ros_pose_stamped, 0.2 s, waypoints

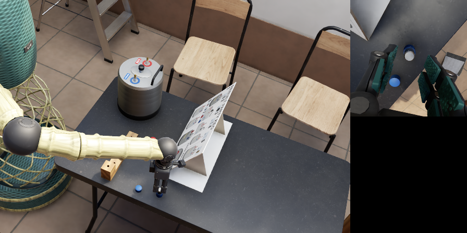R 893 -266 92, 0 0 -100, 24 -97 0, 46. Camera 1081 -1120 1535, -13 64 -76, 94 31 10
pose: {position: {x: 0.8934, y: -0.2659, z: 0.0924}, orientation: {x: -0.992, y: -0.123, z: 0.002, w: 0.002}}
gripper: {position: 0.0461}

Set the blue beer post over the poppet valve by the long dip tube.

pose: {position: {x: 0.8935, y: -0.2654, z: 0.0899}, orientation: {x: -0.992, y: -0.123, z: 0.001, w: 0.001}}
